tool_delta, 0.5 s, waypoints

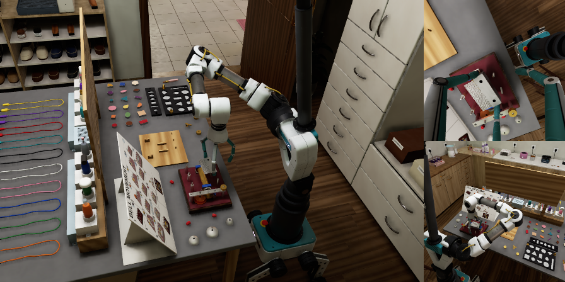R 77 1121 1105, 0 100 1, 76 1 -65, 102, tips 0 -49 201, 56 32 200, -47 36 201. Base. Camera 1228, 4 67 74, 100 -6 0

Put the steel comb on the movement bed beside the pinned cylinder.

R506531512499500508485t500518498i500500500m517477498 B500500500
